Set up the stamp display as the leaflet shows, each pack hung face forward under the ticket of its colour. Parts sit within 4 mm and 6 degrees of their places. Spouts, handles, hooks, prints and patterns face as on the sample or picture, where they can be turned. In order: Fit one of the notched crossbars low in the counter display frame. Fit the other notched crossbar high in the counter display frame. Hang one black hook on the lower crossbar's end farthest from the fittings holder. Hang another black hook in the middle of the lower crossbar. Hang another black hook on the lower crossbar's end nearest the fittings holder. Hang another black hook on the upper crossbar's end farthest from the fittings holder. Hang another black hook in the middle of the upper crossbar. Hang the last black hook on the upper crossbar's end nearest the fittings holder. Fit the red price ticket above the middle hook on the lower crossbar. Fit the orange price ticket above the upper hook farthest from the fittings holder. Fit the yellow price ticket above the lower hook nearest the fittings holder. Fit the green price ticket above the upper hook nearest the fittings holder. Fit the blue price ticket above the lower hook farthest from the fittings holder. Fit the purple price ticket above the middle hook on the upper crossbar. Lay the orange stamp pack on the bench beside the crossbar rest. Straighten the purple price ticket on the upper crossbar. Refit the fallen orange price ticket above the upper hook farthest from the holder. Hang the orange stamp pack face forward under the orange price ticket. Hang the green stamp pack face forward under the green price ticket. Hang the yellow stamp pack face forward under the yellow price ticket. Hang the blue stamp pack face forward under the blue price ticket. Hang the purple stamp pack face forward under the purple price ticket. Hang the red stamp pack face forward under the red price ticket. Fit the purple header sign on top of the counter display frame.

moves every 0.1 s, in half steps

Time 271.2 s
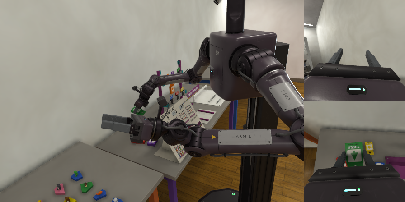C523 R456651572453580537550490586052e561603585 L454563375408462487477523595074e587578353

B506538464
B505528474
B503516485
hold
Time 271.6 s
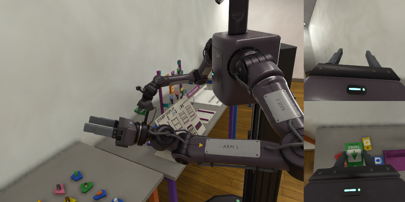C523 R462651570456580540556489582052e569603575 L446563374408462494484523596074e575578341

hold
hold
hold
hold
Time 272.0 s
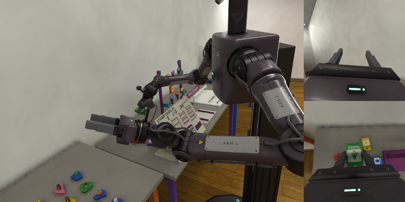C523 R462651572456581540556490582052e569603575 L447562376408462494484524596074e575578342

hold
hold
hold
hold
